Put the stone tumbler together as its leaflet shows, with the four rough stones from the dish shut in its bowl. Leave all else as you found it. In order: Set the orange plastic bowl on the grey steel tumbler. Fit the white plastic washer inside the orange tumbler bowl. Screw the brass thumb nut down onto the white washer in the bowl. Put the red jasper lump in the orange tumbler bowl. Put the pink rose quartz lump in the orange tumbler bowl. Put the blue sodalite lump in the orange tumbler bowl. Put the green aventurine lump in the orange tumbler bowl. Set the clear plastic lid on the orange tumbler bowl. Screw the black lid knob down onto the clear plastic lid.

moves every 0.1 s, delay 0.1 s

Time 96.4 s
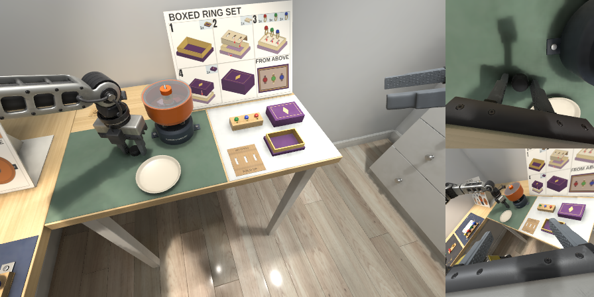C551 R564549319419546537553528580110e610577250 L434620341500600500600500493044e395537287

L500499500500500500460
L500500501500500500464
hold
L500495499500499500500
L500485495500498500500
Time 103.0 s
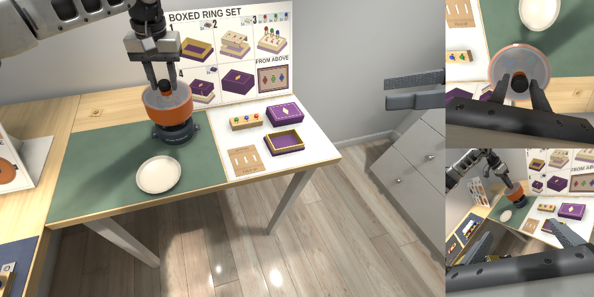C551 R564549319419546537553528580110e609577249 L461580363500600499401500489040e421525303

L500499500500443499500
L500499501500443499500
L500500501500443500500
L500500500500443500500
L500500500500443500500
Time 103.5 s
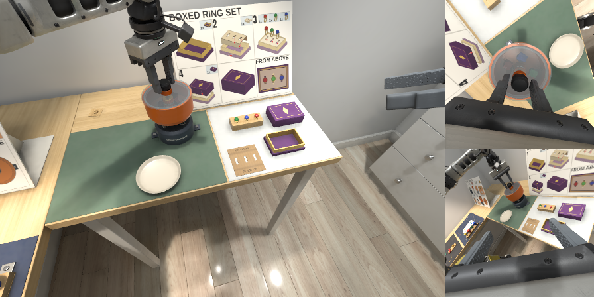C551 R564549319419546537553528580110e610577249 L461579363500600500459500409040e421524303

L500499500500443500500
L500499500500443500500
L500500500500444500500e501495500
L500500500500444500500
L500499500500443500500
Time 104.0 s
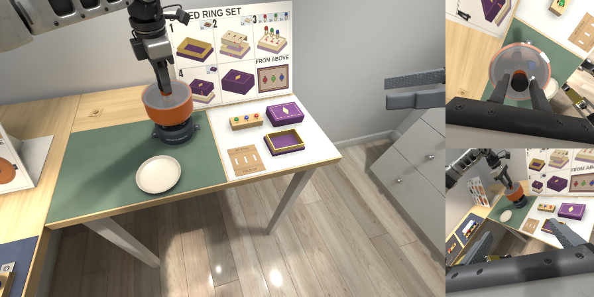C551 R564549319419546537553528580110e610577250 L460579363500600500558500419040e421522303

L500500500500443500500
L500500500500443500500
L500500500500443500500
L500500500500443500500
L500500500500443500500
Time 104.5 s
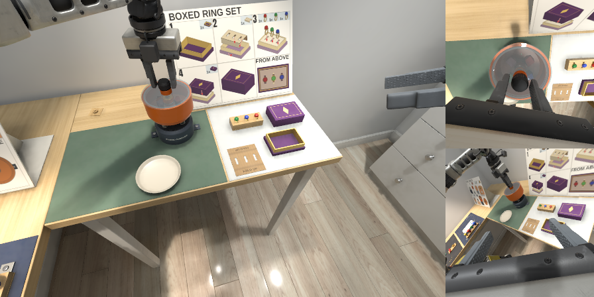C551 R564549319419546537553528580110e610577250 L460578363499600500600501509040e421521303

L501499500500443500500
L501499500500444500500
L500500500500444500500
L499500500500443500500
L500500500500443500500
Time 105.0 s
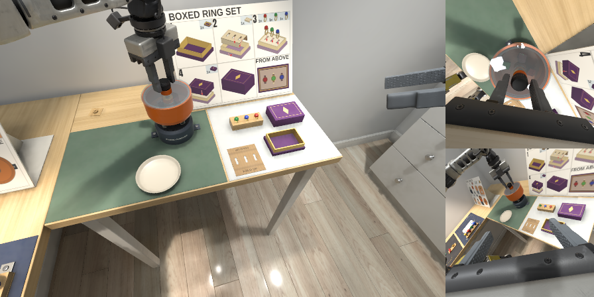C551 R564549319419546537553528580110e610577250 L461578363500600500543500590040e422520303

L500499500500443500500e500495499
L500499500500443500500
L500500500500447500500
L500501499500467500500
L500500500500487500500
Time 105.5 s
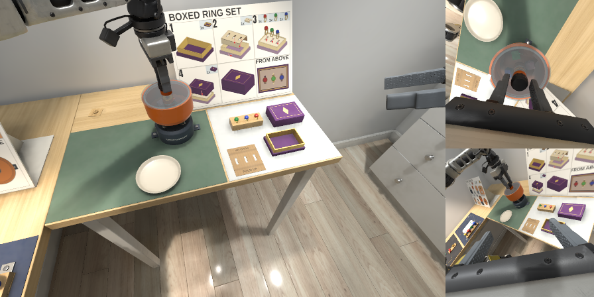C551 R564549319419546537553528580110e610577250 L460578363500600500445500584040e422519302

hold
hold
L501500500500524500460
L500500499500547500500
L500500499500556500500
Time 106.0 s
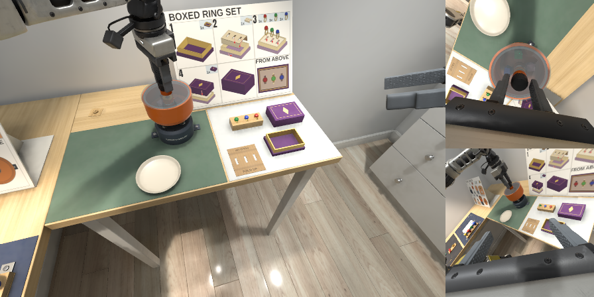C551 R564549319419546537553528580110e610577250 L461578363500600500455500589031e421519302

L500500500500557500500
L500500500500557500500
L500500500500557500500
L499500500500557500500
L499500500500557500500
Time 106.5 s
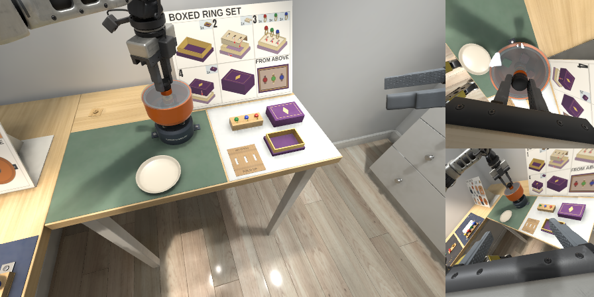C551 R564549319419546537553528580110e610577250 L461578363500600500554500584031e421521302

L500500500500557500500
L500500501500557500500
L500500501500557500500
L500500501500557500500
L500500501500557500500
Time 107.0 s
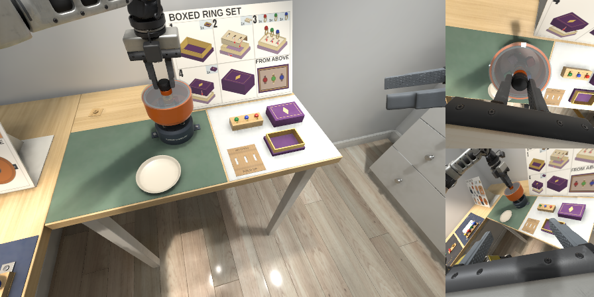C551 R564549319419546537553528580110e610577250 L461578363500600500600500496031e421522303

L500500501500557500500
L500500501501557500500e499499500
L500500501501557500500
L501500501500556500500
L501500500500556500500
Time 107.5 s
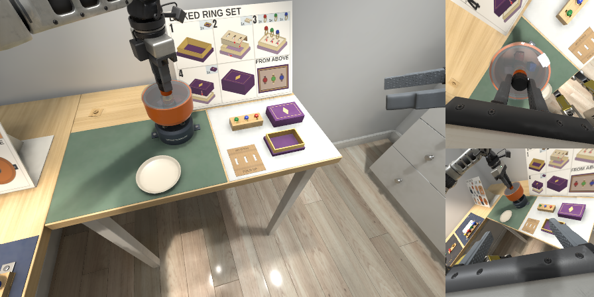C551 R564549319419546537553528580110e609577249 L460578363500600500547500412031e421523303

L501500500501557500500
L501500500500558500500
L501500500500557500500
L501500500500557499500
L501500500500557500500
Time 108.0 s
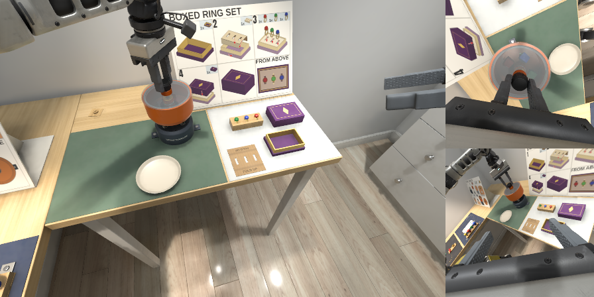C551 R564549319419546537553528580110e610577249 L460578363500600500457500410031e421523303

L501500500500557500500
L501500500500557499500
L500500499500557500500
L500500499500557500500
L500500499500553500500
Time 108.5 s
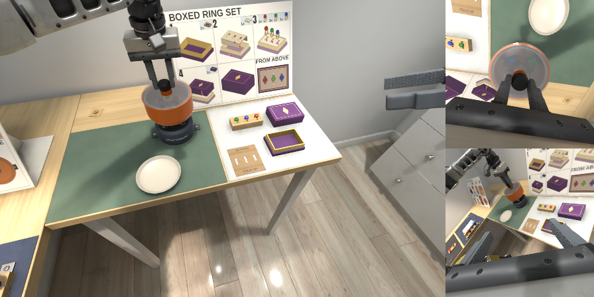C551 R564549319419546537553528580110e609577249 L460578363500600500400500491031e421524303

L500500499500534500500
hold
L500500499500502500500
hold
L500500499500496500510
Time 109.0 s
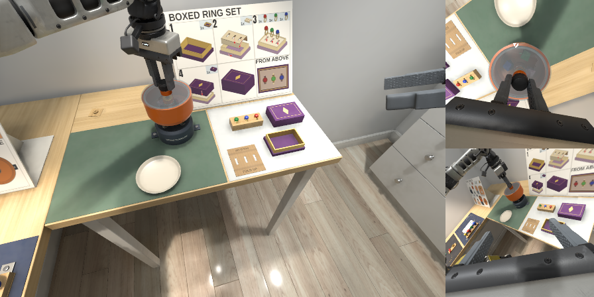C551 R564549319419546537553528580110e609577249 L461578363500600500409500541031e421525303

L500500499500477500509
L500500500500456500500e500495499
L499500501500445500500
L500500501500443499500
L500500500500443499500
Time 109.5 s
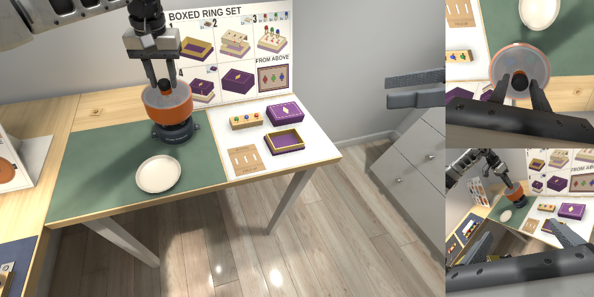C551 R564549319419546537553528580110e610577250 L461578363500600500401500490040e421523303

L500500499500443500500
L500500500500443500500
L500500500500443500500
L499500500500443500500
L500500500500443500500
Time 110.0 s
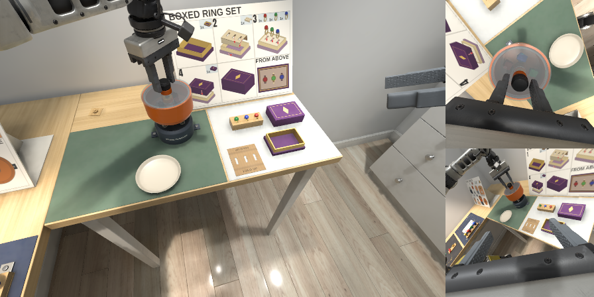C551 R564548319419546537553528580110e610577250 L461578363500600500469500405040e421522302

L500500500500443500500
L500500500500443500500
L500500500500443500500
L500500500500443500500
L500500500500443500500
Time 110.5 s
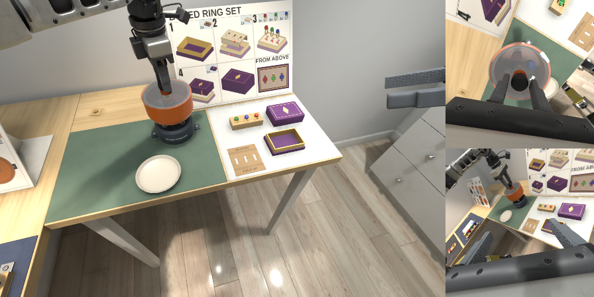C551 R564548319419546537553528580110e610577250 L461578363500600500558500419040e421522303

L500500500500443500500
L500500500500444500500
L500500500500444500500e501494500
L500500500500443500500
L500500500500443500500
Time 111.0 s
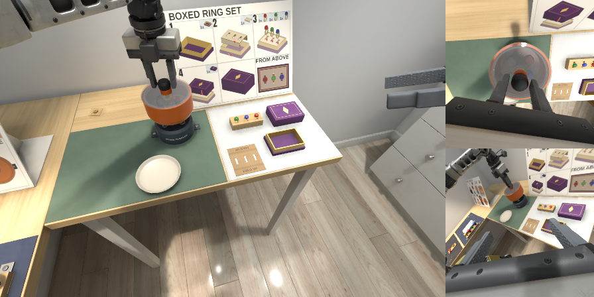C551 R564549319419546537553528580110e610577250 L460578363500600500600500509040e421521303

L500500500500443500500
L500500500500443500500
L500500500500443500500
L500500500500443500500
L500499500500443500500
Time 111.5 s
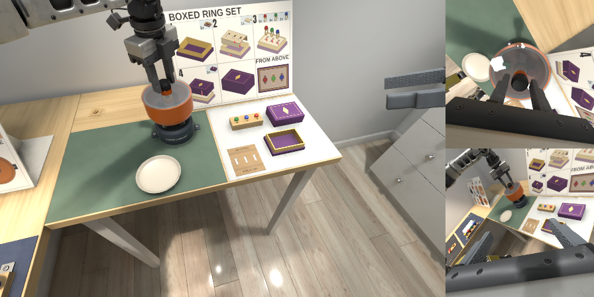C551 R564549319419546537553528580110e610577250 L460578363500600500533500594040e421520302

L500500500500444500500
L500500500500444500500
L500500500500447500500
L500500500500466500500
L501500500500487500500
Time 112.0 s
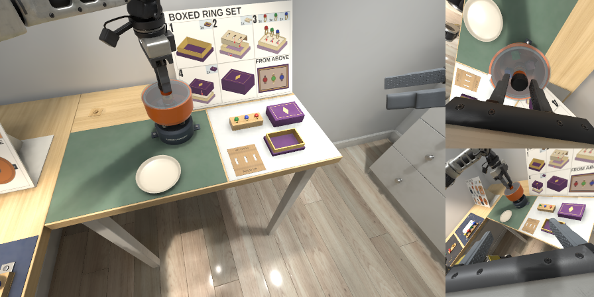C551 R564549319419546537553528580110e610577250 L460578363500600500440500580040e421519302

hold
L500500500
hold
hold
L500500500500523500460
L500500500500546500500
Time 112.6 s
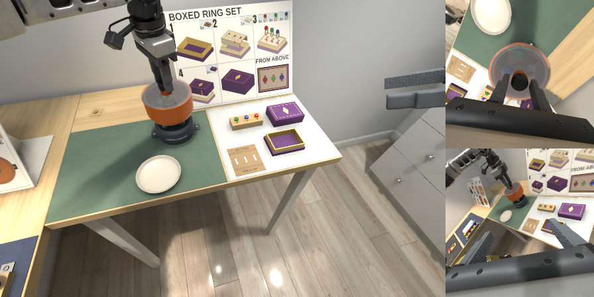C551 R564549319419546537553528580110e610577250 L461578363500600500446500584032e421519302

L500500500500556500500
L500500500500557500500
L500500500500557500500
L500500500500557500500
L500500500500557500500
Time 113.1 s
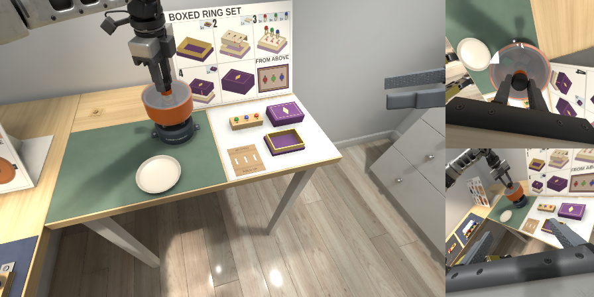C551 R564549319419546537553528580110e610577250 L461578363500600500535500594031e421520302

L500500500500557500500
L500500500500557500500
L500500500500557500500
L500500500500557500500
L500500501500557500500
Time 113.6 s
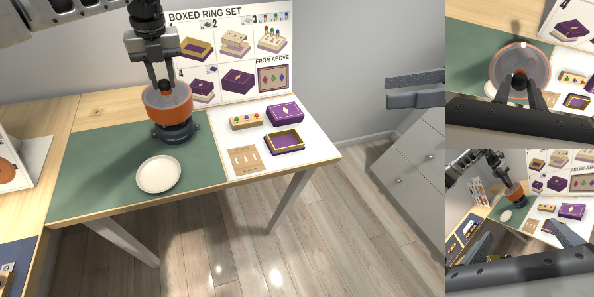C551 R564549319419546537553528580110e610577250 L461578363500600500600500507031e421522303

L500500501501557500500
L500500501501557500500e499497499
L500500501501557500500
L500500500500557500500
L500500500500557500500
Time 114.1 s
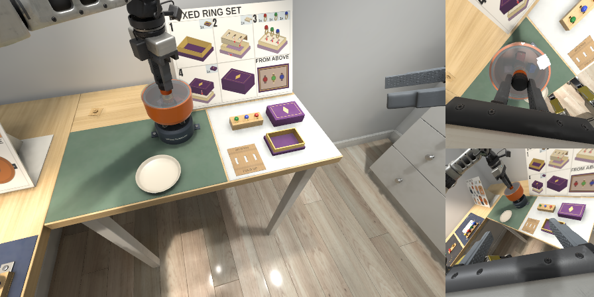C551 R564548319419546537553528580110e610577250 L460578363500600500556500417031e421522302

L501500500501557500500
L501500500501557500500
L501500500500557500500
L501500500500557500500
L501500500500557500500
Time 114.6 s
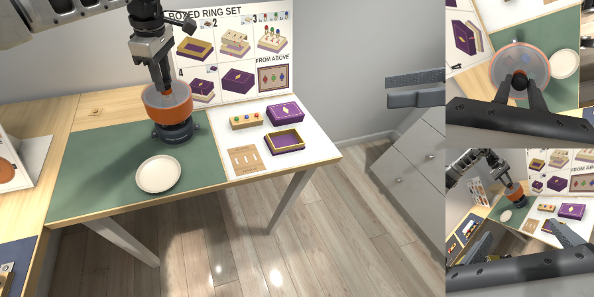C551 R564548319419546537553528580110e610577250 L460578363500600500457500410031e421523303

L501500500500557500500
L501500500500557500500
L500500500500557500500
L500500500500557499500
L500500500500556499500
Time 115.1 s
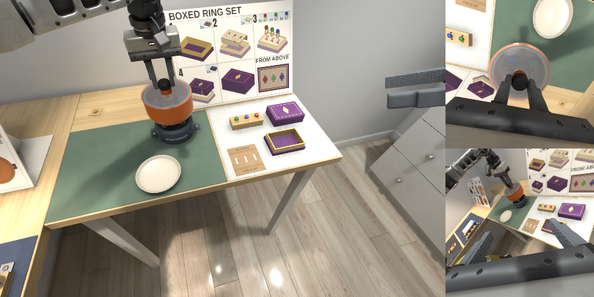C551 R564548319419546537553528580110e610577250 L460578363500600500400500492031e421524303

L500500500500553500500
L500500500500534500500
hold
L500500500500502500500
hold
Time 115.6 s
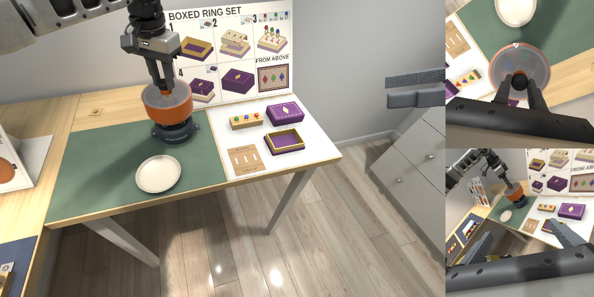C551 R564548319419546537553528580110e610577250 L461578363500600500409500541031e421524303

hold
L500500500500477499510
L500500500500454499509
L500500500500444500500e499497499
L500500500500443500500
L500500500500443500500
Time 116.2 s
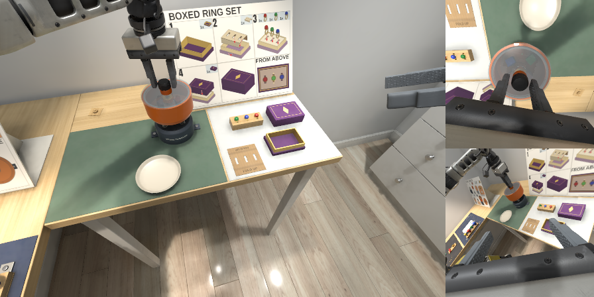C551 R564549319419546537553528580110e610577250 L461578363500600500401500489040e421524303

L499501499499443500500
L500500500500443500500
L500500500500443500500
L500500500500443500500
L500500500500443500500e500495499
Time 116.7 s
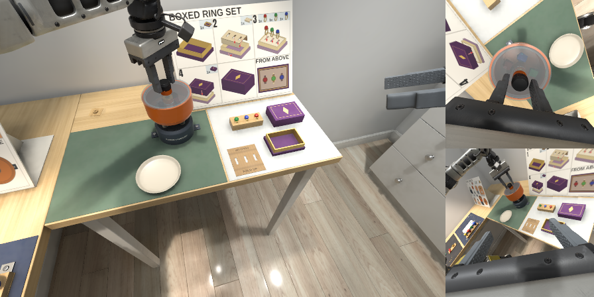C551 R564549319419546537553528580110e610577250 L461578363500600500469500405040e421524303

L500500500500443500500
L500499500500443500500
L500500500500443500500
L500500500500443500500
L500500500500443500500
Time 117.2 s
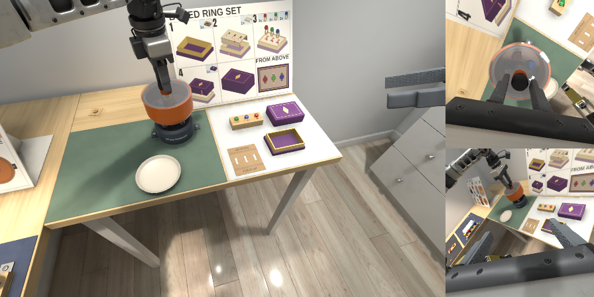C551 R564548319419546537553528580110e610577250 L460578363500600500567500425040e421522303

L500500500500443500500
L500500500500444500500
L500500500500444500500
L500500500500443500500
L500500500500443500500
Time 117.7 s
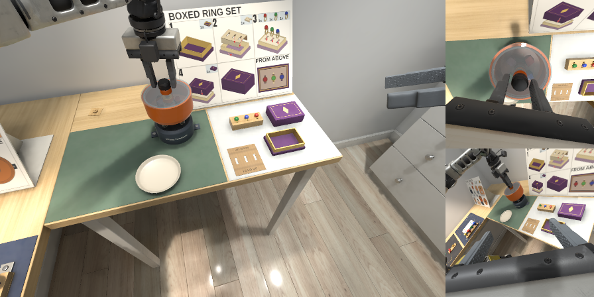C551 R564548319419546537553528580110e610577250 L460578363500600500600500509040e421521303

L500500500500443500500
L500500500500443500500
L501500500500443500500
L501500500500443500500
L500500500500443500500e501494500
